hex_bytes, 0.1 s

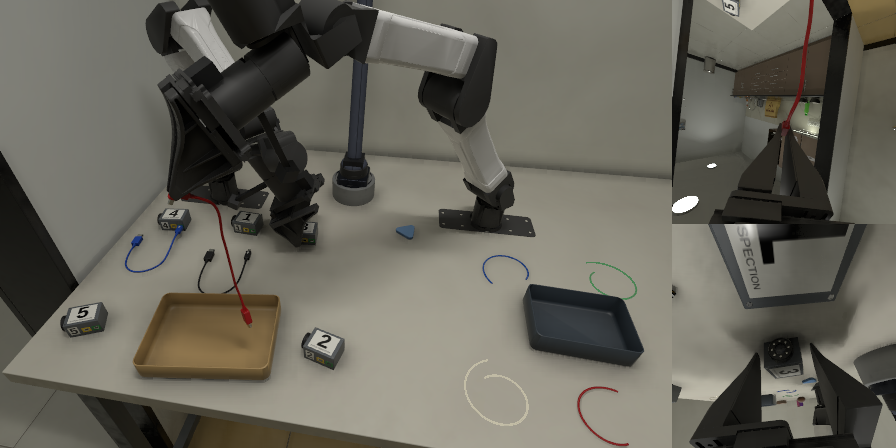R -81 548 649, 51 86 -5, 10 1 100, 65. L -178 259 382, -77 42 -48, 51 -6 -86, 7. Camera 565, 0 63 78, 100 0 0

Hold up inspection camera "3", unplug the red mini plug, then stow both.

8008007F480080080022F81A7FD810800800800FFF
